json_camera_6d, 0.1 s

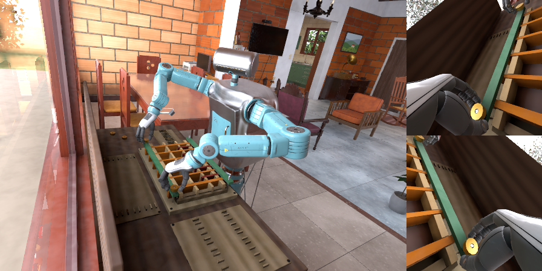R -294 21 1152, -13 91 40, -57 27 -78, 34, tips 15 23 124, 24 72 125, 6 71 125. L -106 190 825, -12 91 40, 99 15 -3, 34, tips 15 -23 124, 24 -72 126, 7 -72 126. Base. Camera 586, 13 -91 -40
{"right": {"position": [-0.294, 0.021, 1.152], "rotation": [0.815, 0.328, -0.478, -0.565, 0.266, -0.781], "gripper": 0.034, "thumb": [0.015, 0.023, 0.124], "index": [0.024, 0.072, 0.125], "middle": [0.006, 0.071, 0.125]}, "left": {"position": [-0.106, 0.190, 0.825], "rotation": [0.086, -0.389, 0.917, 0.989, 0.146, -0.031], "gripper": 0.034, "thumb": [0.015, -0.023, 0.124], "index": [0.024, -0.072, 0.126], "middle": [0.007, -0.072, 0.126]}, "base": [0.000, 0.000, 0.000]}

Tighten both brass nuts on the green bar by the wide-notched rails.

{"right": {"position": [-0.294, 0.021, 1.152], "rotation": [0.942, 0.239, -0.237, -0.311, 0.348, -0.885], "gripper": 0.034, "thumb": [0.016, 0.023, 0.124], "index": [0.024, 0.072, 0.125], "middle": [0.006, 0.071, 0.125]}, "left": {"position": [-0.106, 0.190, 0.826], "rotation": [-0.197, -0.421, 0.886, 0.972, 0.034, 0.233], "gripper": 0.034, "thumb": [0.015, -0.023, 0.124], "index": [0.024, -0.072, 0.126], "middle": [0.007, -0.071, 0.126]}, "base": [0.000, 0.000, 0.000]}
